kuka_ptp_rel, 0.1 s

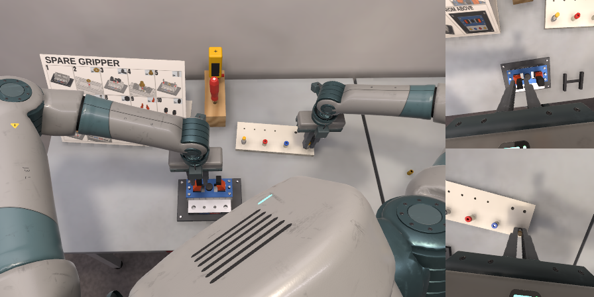R joints 57 63 -93 107 64 -64 66, 476 -400 44, 0 0 -100, -29 -96 0, 11. L joints 85 10 -117 114 72 -67 -88, 431 -20 129, 0 0 -100, -29 -96 0, 24. Torso joints 930. Base. Camera 72 36 1053, 42 -15 -90, -31 -95 1

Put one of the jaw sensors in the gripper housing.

R: GRIP(6.1)
L: GRIP(29.1)
